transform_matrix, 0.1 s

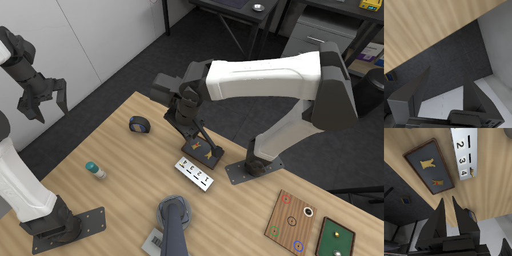R 185 -111 92, 18 12 -98, -46 89 2, 20. L 397 295 108, -4 -1 -100, 3 100 -1, 75. Camera -95 -22 631, 50 -17 -85, -32 -95 0
right matrix: -0.868 -0.461 0.185 0.185 -0.445 0.887 0.120 -0.111 -0.219 0.022 -0.975 0.092; gripper: 0.020
left matrix: -0.999 0.026 -0.041 0.397 0.026 1.000 -0.005 0.295 0.041 -0.006 -0.999 0.108; gripper: 0.075

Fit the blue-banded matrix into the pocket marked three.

right matrix: -0.827 -0.520 0.213 0.152 -0.501 0.854 0.139 -0.087 -0.254 0.008 -0.967 0.085
